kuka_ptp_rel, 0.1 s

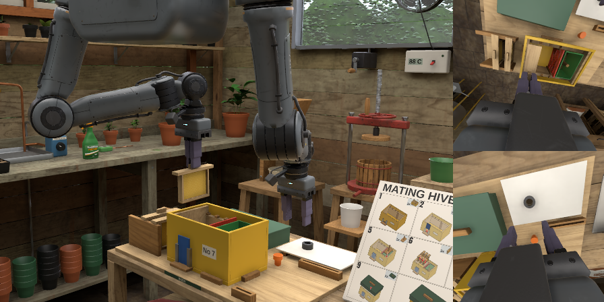R joints 7 2 -25 78 -10 -78 40, 450 -96 925, 10 -1 -99, -10 -100 0, 54. L joints -21 10 -24 129 -6 -104 27, 270 127 1078, 4 0 -100, -9 -100 -1, 7. Torso joints 777. Base. Camera -721 -776 1338, 77 61 -17, 62 -78 1

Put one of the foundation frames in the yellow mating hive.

R: PTP_REL {A1 2.46, A2 -0.30, A3 -0.05, A4 -5.53, A5 0.26, A6 3.83, A7 -0.47}
L: PTP_REL {A1 0.18, A2 -0.43, A3 -0.13, A4 -2.52, A5 0.09, A6 1.57, A7 -0.06}
L: GRIP(0.0)
